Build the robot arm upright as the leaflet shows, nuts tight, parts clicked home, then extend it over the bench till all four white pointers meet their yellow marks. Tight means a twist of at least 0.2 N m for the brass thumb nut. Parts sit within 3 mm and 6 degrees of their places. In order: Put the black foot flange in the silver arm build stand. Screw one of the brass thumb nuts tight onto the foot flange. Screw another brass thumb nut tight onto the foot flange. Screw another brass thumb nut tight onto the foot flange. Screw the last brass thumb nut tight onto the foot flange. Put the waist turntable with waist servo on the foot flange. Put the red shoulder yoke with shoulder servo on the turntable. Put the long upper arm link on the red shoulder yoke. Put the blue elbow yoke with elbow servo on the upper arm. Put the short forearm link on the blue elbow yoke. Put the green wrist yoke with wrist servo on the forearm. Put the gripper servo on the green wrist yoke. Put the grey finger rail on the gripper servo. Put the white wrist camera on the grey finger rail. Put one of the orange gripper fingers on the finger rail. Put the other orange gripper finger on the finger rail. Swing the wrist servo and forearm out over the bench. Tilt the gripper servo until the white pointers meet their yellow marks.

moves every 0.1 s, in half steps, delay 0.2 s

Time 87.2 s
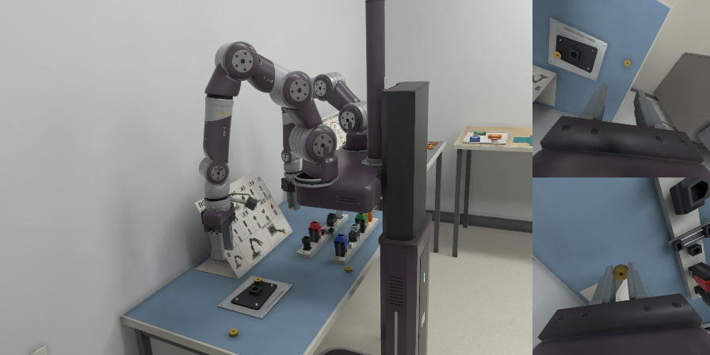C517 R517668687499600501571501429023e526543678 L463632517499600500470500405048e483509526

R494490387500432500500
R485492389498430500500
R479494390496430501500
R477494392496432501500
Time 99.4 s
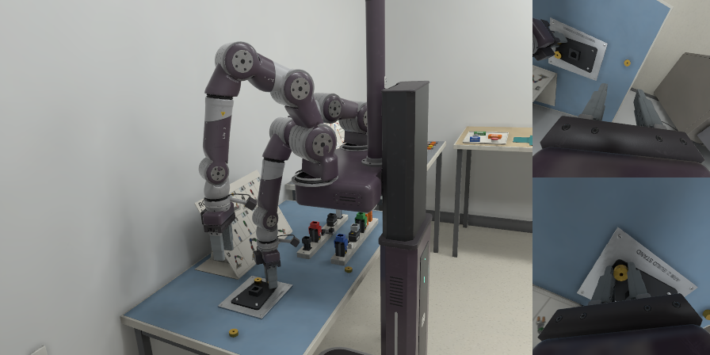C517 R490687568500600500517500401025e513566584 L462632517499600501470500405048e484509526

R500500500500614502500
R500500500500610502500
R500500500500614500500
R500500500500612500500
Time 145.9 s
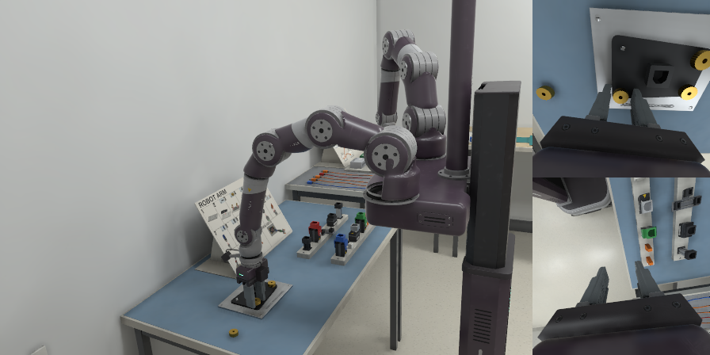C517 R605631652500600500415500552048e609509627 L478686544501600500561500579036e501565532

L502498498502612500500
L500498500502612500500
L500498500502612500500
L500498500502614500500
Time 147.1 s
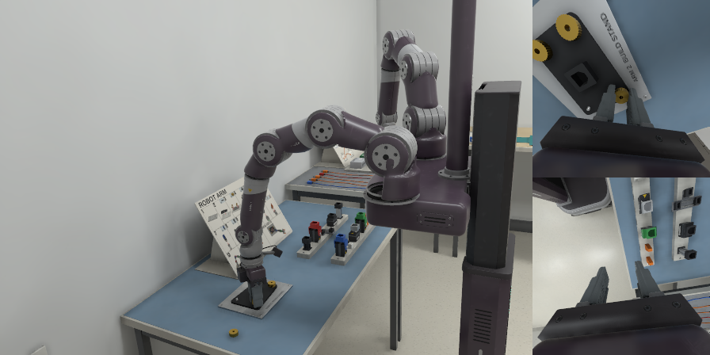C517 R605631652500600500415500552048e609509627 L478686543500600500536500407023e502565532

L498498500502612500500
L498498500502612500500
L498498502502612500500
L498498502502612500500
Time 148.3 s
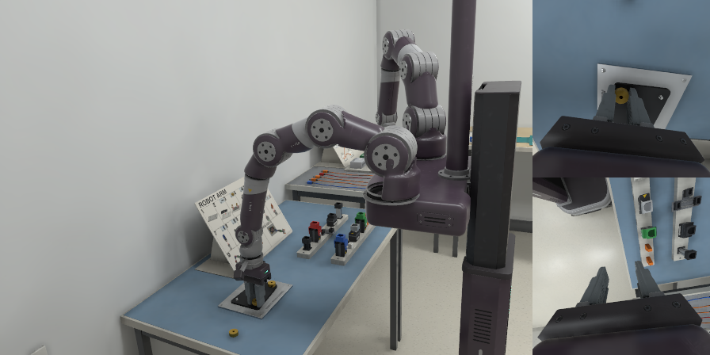C517 R605631652500600500415500552048e609509627 L478687543500600500422500563023e502565532

L500498502502614500500
L500498502502606500500
L500498502502566500500
L500498500502524500500
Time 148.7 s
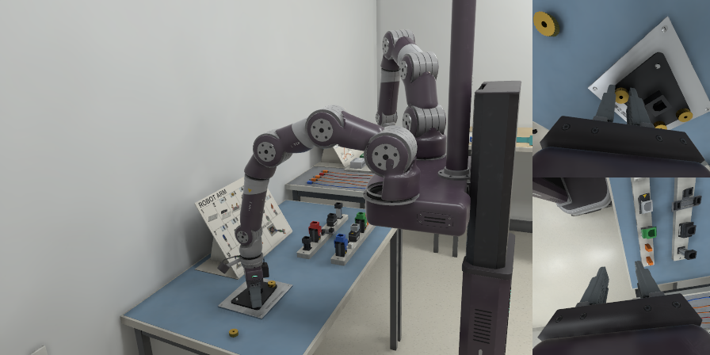C517 R605631652500600500415500552048e609509627 L478687543500600500495500600023e502565532

hold
hold
L500498500502454500513
L500498500500406500500
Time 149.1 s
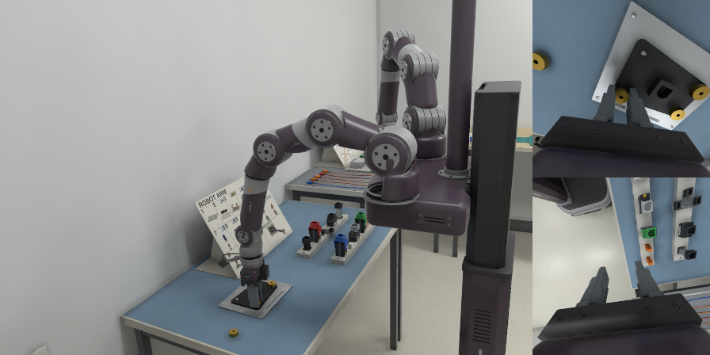C517 R605631652500600500415500552048e609509627 L478687543500600500524500597023e502565532

L502498500500386500500
L502500500500388500500
L502500500500386500500e494500503
L502498498500386500500
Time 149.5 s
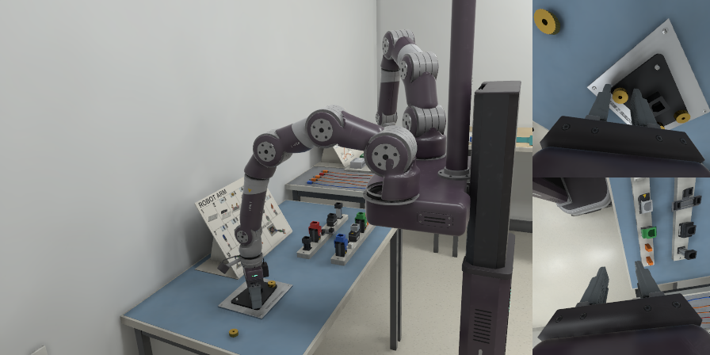C517 R605631652500600500415500552048e609509627 L478687543500600500471500596036e502565532

L502498498500388500500
L502498498498388500500
L502498500498388500500
L502498500500386500500
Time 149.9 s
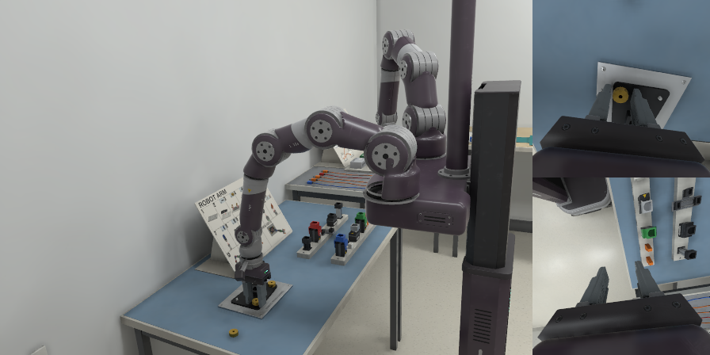C517 R605631652500600500415500552048e609509627 L478687543500600500409500542036e501565532

L500500498500386500500
L500500498500386500500
L502498498498388500500
L502498498498388500500
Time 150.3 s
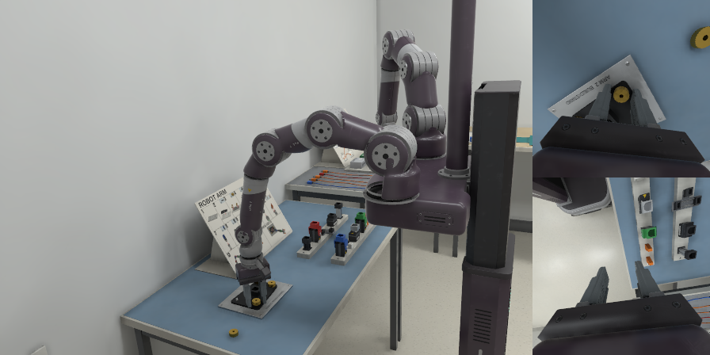C517 R605631652500600500415500552048e609509627 L478687543500600500408500460036e501565532

L502498500500388500500
L502498500500386502500
L500498498500388502500
L500500498500386500500
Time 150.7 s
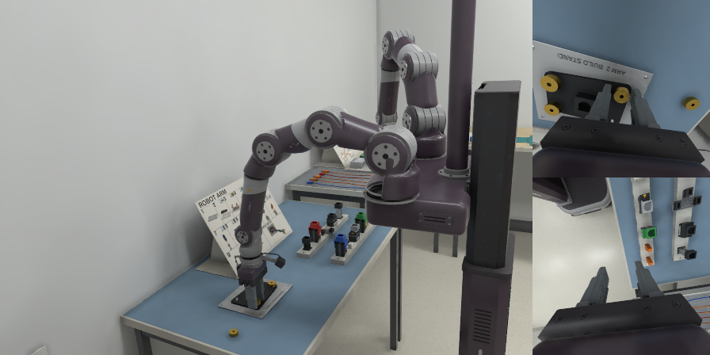C517 R605631652500600500415500552048e609509627 L478687543500600500468500405036e501565532

L502500498500388500500
L502498498500388500500
L502498500500388500500
L502498500500386500500
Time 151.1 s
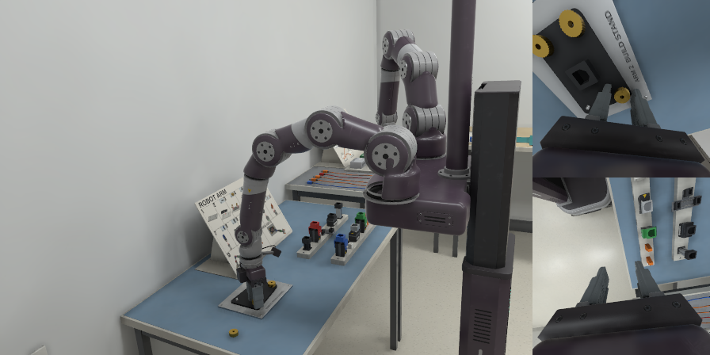C517 R605631652500600500415500552048e609509627 L478687543500600500549500413036e501565532

L500498500498388500500
L500498498498388500500
L502500498500388502500
L500498498500388502500
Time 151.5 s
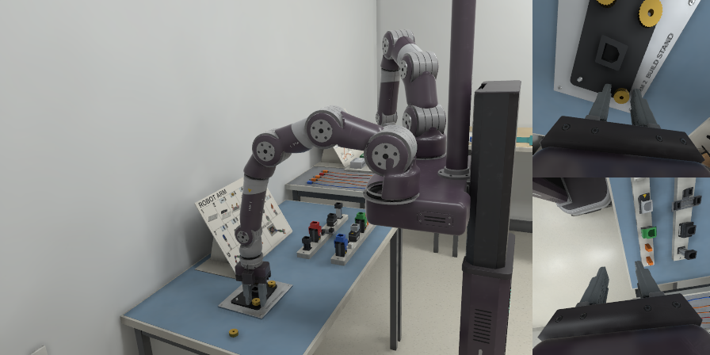C517 R605631652500600500415500552048e609509627 L478687544500600500598500478036e501565532

L502498498500386500500
L500498500498394500500
L502500500498436500500
L502498498500478500500
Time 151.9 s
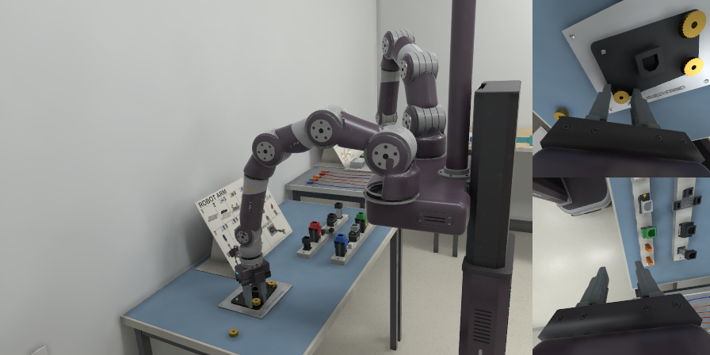C517 R605631652500600500415500552048e609509627 L478687543500600500581499558036e501565532

L502498498
hold
L500500500500508500471
L500498498500546500500
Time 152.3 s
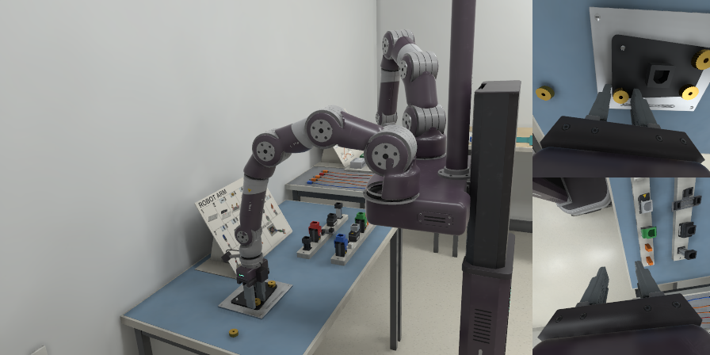C517 R605631652500600500415500552048e609509627 L478686543500600500561500579036e501565532

L500498498502588500500
L502498500502608500500
L502498498502614500500
L500498498502612500500
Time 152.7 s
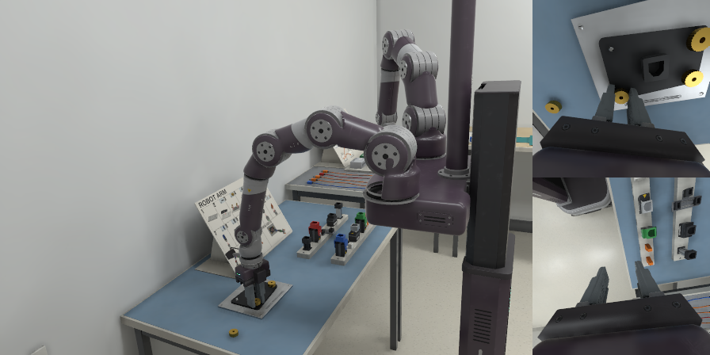C517 R605631652500600500415500552048e609509627 L478687543501600500584500555025e501565532

L500498498502614500500
L500498498502612500500
L500498498502614500500
L498498498500612500500
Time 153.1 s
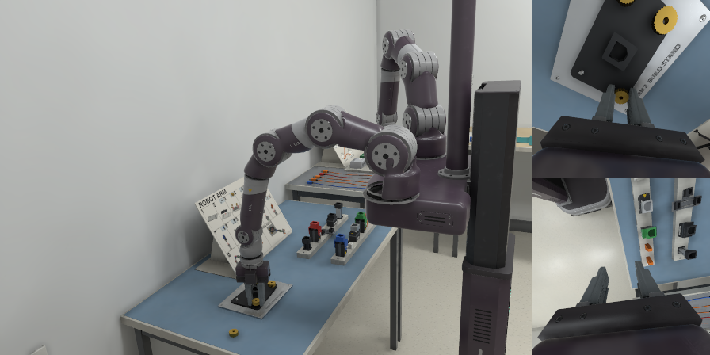C517 R605631652500600500415500552048e609509627 L478687544500600500597500475025e501565532

L498498498500614500500
L498498498500612500500
L498498500502612500500
L498498500502614500500
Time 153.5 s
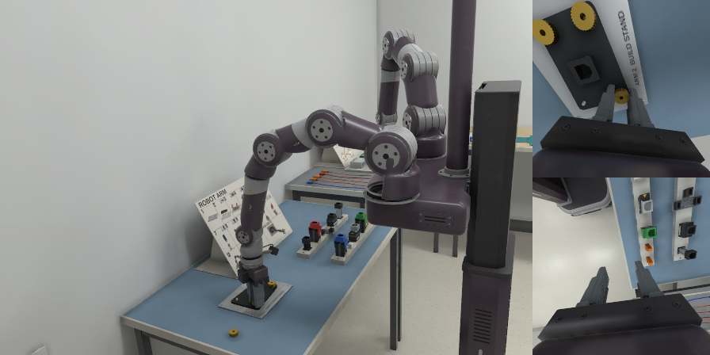C517 R605631652500600500415500552048e609509627 L479687543500600500545500411025e502565532

L496498501500614500500
L496498501500612500500
L496498501502612502500
L496498503502614502500
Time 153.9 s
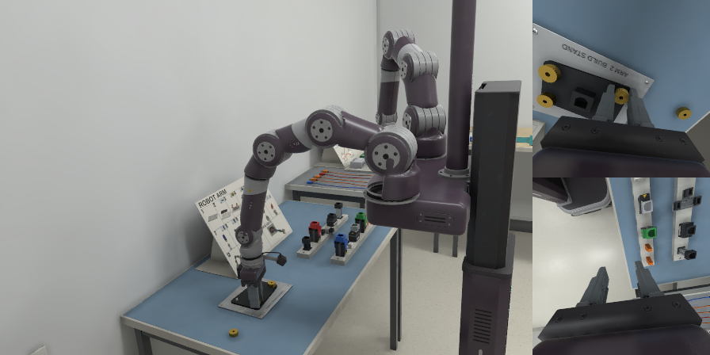C517 R605631652500600500415500552048e609509627 L479687543501600500464500407025e502565532

L498498502502612500500
L500500500502614500500
L500500500502614500500
L500500500502614500500
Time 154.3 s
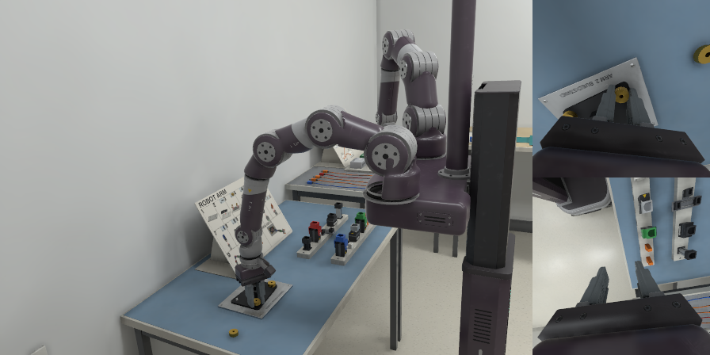C517 R605631652500600500415500552048e609509627 L478687543500600500407500463024e502566532

L500500498502612500500
L500500498502612500500
L498500498502614500500
L498500500502614500500
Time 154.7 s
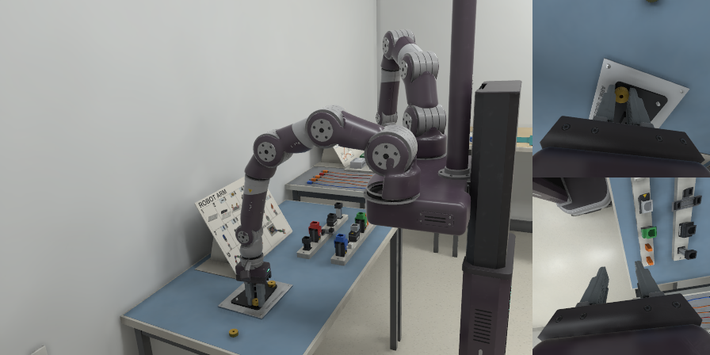C517 R605631652500600500415500552048e609509627 L478687543500600500411500545023e502566532

L498500500502614500500
L498500500502612500500
L498500500502606500500
L498500500502566500500
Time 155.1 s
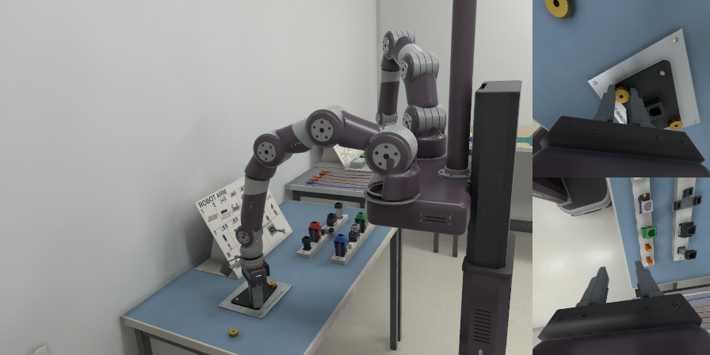C517 R605631652500600500415500552048e609509627 L479687543500600500474500597023e502566532

L498500500500524500500
hold
hold
L498500500500452502513
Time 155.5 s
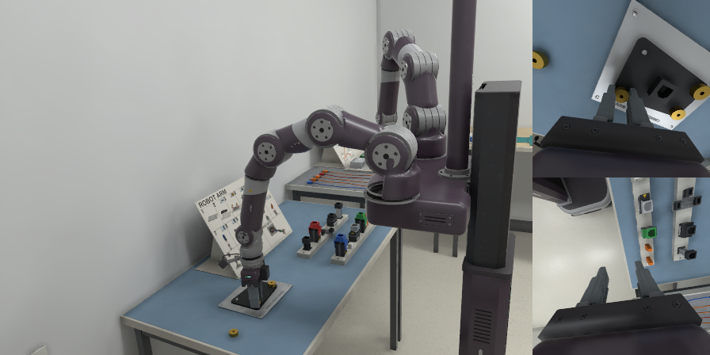C517 R605631652500600500415500552048e609509627 L479687543500600500524500597023e502566532

L498500500500404502500
L498500500500386500500
L502498498500386500500
L502498498498388500500e496498503
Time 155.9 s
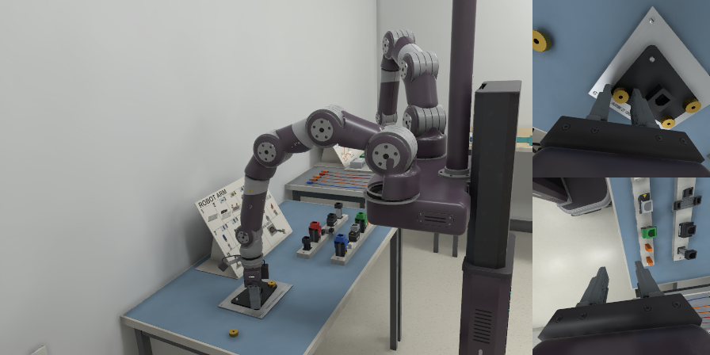C517 R605631652500600500415500552048e609509627 L478687543500600500491500600036e502566532

L502498500498388500500
L502498500500388500500
L500498498500388502500
L502498498500386500500
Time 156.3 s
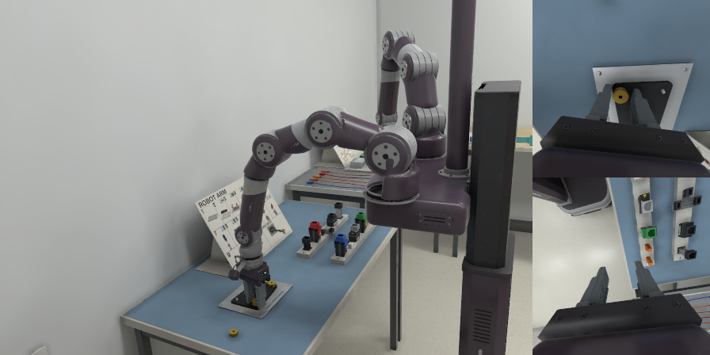C517 R605631652500600500415500552048e609509627 L478687543500600500420500560036e501566532

L502498498500386500500
L500498498498386500500
L502500500498386500500
L502500500500388500500
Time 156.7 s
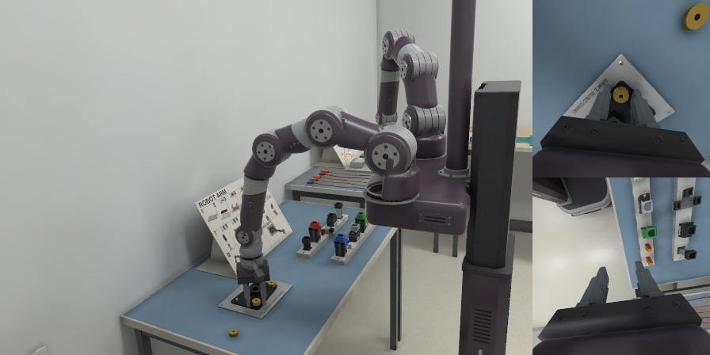C517 R605631652500600500415500552048e609509627 L478687544500600500400500491036e501565532

L502498498500386500500
L500498498500388500500
L500498498500386500500
L500500498500386500500
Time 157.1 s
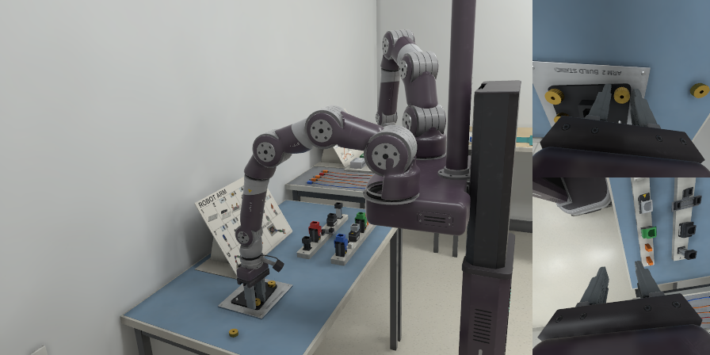C517 R605631652500600500415500552048e609509627 L478687543500600500449500414036e501566532

L502498500500388502500
L502498500500386502500
L502498500500388500500
L500500498500388500500
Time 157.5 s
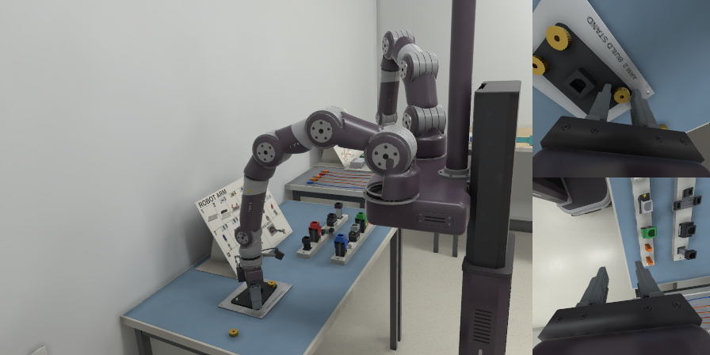C517 R605631652500600500415500552048e609509627 L478687543500600500529500404036e501566532

L500498498498386500500
L502498498500388500500
L502498500500388500500
L502498498500388500500
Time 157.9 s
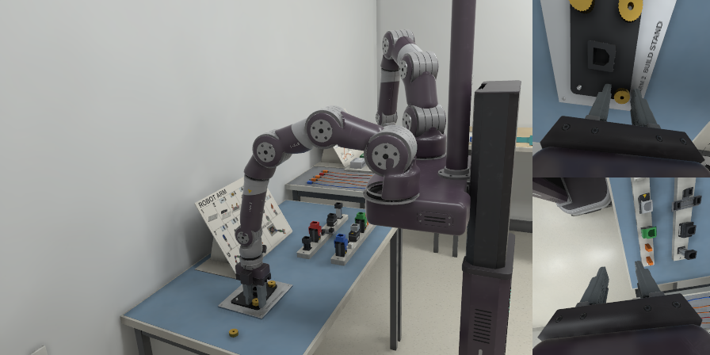C517 R605631652500600500415500552048e609509627 L478687543500600500591500458036e501566532

L500498498498388500500
L500500498498388502500
L502500500498396502500
L502498500500434500500
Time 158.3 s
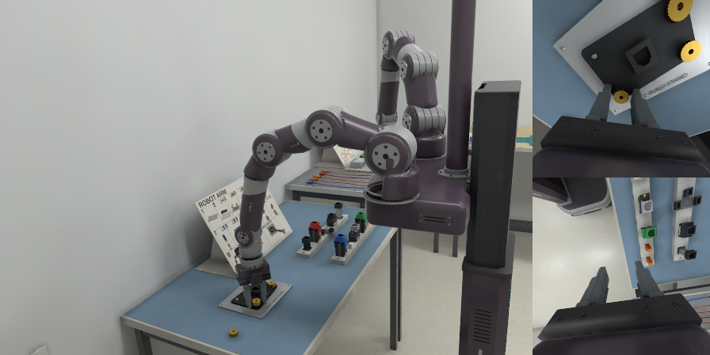C517 R605631652500600500415500552048e609509627 L478687543501600500592499540036e501566532

hold
L500498498500496500500
hold
hold
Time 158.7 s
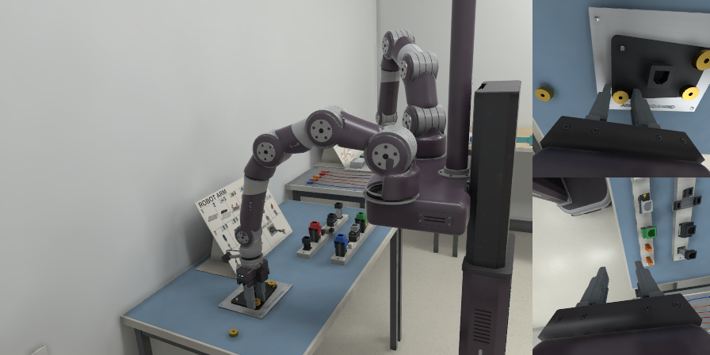C517 R605631652500600500415500552048e609509627 L478687544500600500561500579036e501566532

L502500500500548500471
L502500498502594500500
L502498498502612500500
L502498498502614500500
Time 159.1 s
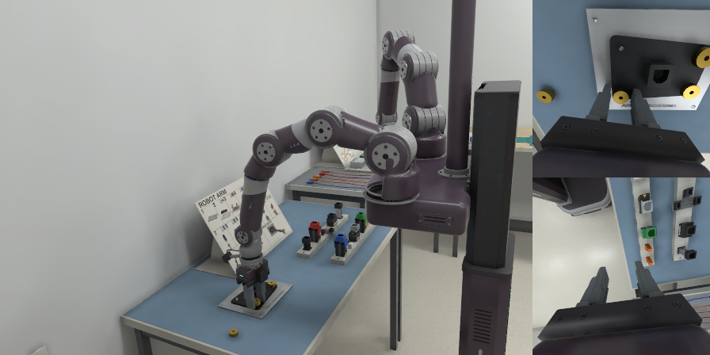C517 R605631652500600500415500552048e609509627 L478687544500600500571500571028e502566532

L500498498502614500500
L500498498502614500500
L500498498502614500500
L500498498502612500500
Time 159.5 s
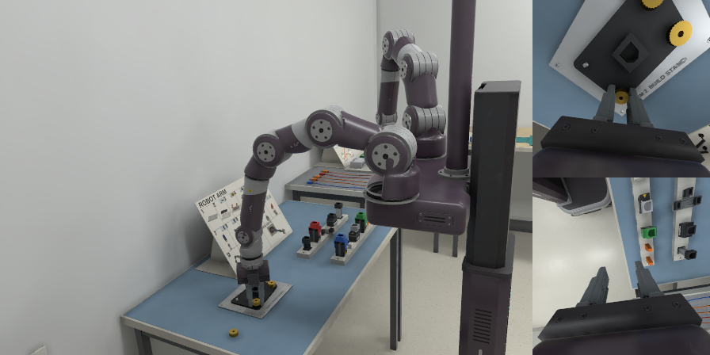C517 R605631652500600500415500552048e609509627 L478687544500600500600500495023e502566532

L498498498500614500500e494498503
L498498498500614500500
L498498498500612500500
L498498498500612498500
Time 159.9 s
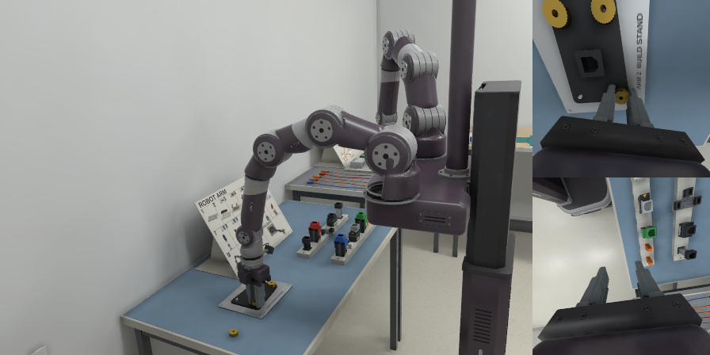C517 R605631652500600500415500552048e609509627 L479687543500600500563500422023e501566532

L498498500502612498500
L496498501502612500500
L496498501502614500500
L496500501502612500500
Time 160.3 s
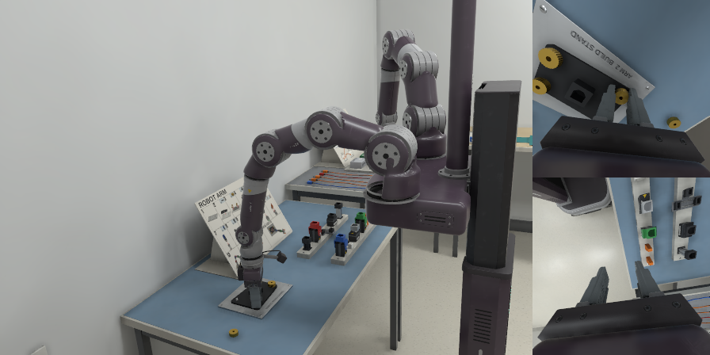C517 R605631652500600500415500552048e609509627 L479687543501600500485500401023e501566532

L496500503502612502500
L498500502502612502500
L498500502502612500500
L498500502502612500500
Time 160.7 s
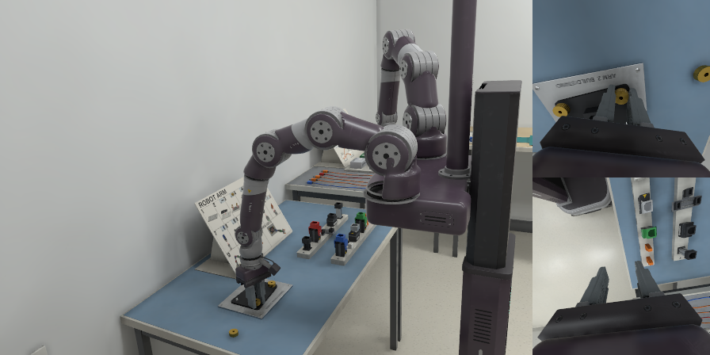C517 R605631652500600500415500552048e609509627 L478687543501600499416500445023e501566532

L499500504504614499500
L499500504504614499500
L501500504502612500500
L500500502502614500500
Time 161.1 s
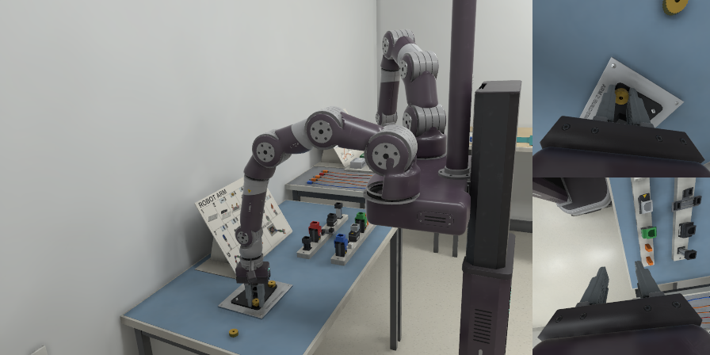C517 R605631652500600500415500552048e609509627 L478687543500600499401500516023e501566532

L500500502502614500500
L502500502502612500500
L502500502502612500500
L502500502502604498500
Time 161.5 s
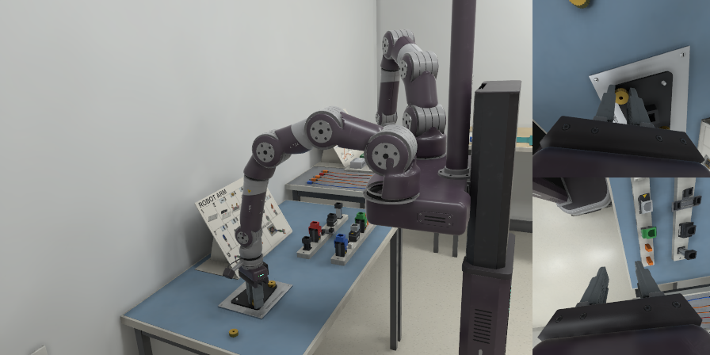C517 R605631652500600500415500552048e609509628 L478687543500600500455500589023e501566532

L502500502502566498500
L502500502502526500500
hold
hold
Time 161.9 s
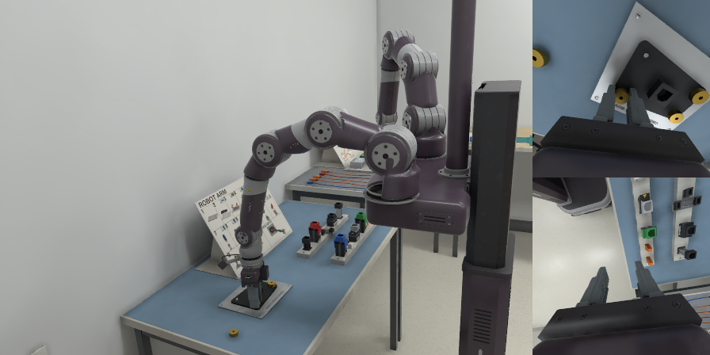C517 R605631652500600500415500552048e609509627 L478687543500600500522500597023e501566532

L502500500502454500513
L502500500500410500500
L502498500500396500500
L500498500500394500500
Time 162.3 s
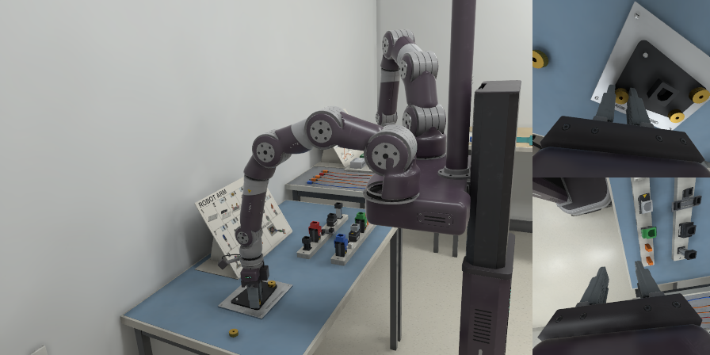C517 R605631652500600500415500552048e609509627 L478687543500600500512500599034e501566532

L500498498500394500500
L502498498500394500500
L502498500500394502500
L502498500498396500500
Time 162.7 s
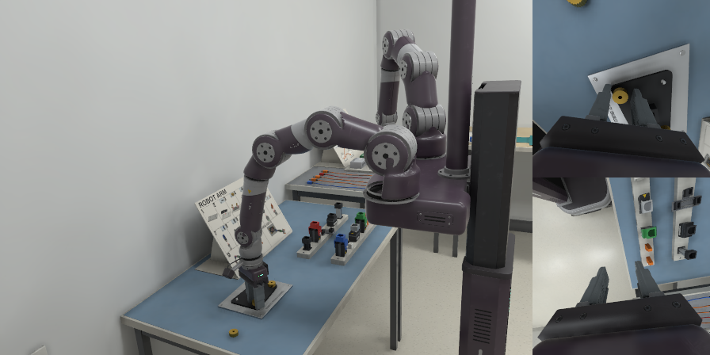C517 R605631652500600500415500552048e609509627 L478687543500600500439500579036e501566532

L502498500498394500500
L500500498500394500500
L500500498500394500500
L502498498500394500500
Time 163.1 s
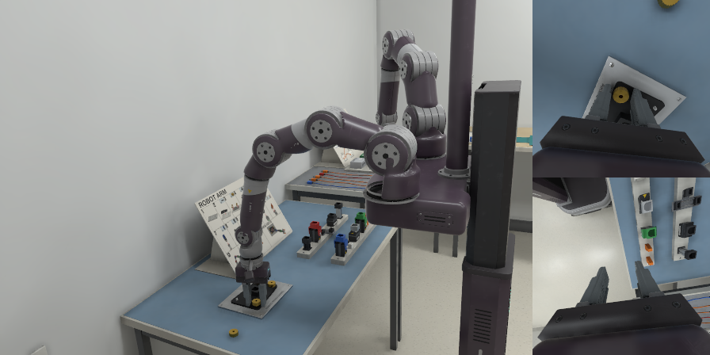C517 R605631652500600500415500552048e609509627 L478687544500600500401500512036e501566532

L502498500500392500500
L502498498500394500500
L500498498498394500500
L500498498498394500500
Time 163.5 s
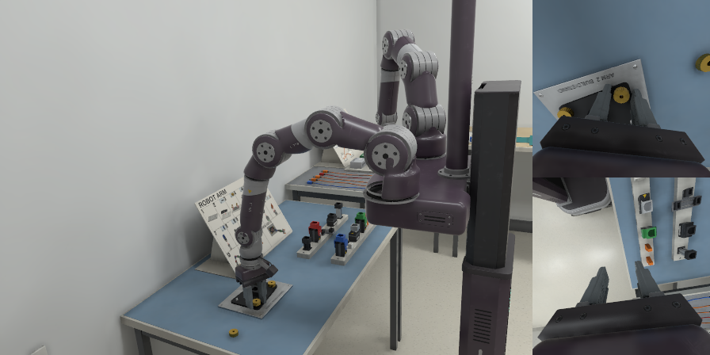C517 R605631652500600500415500552048e609509627 L478687544500600500422500438036e501566532

L502500500500394500500
L502500500500394502500
L502498498500394502500
L502498498500394500500
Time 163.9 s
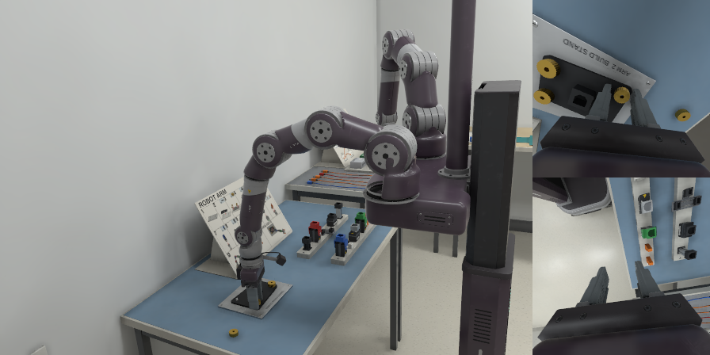C517 R605631652500600500415500552048e609509627 L478687543500600500479500402036e501566532

L500498498500396500500
L500498500500394500500
L500498500500394500500
L502498498500396500500
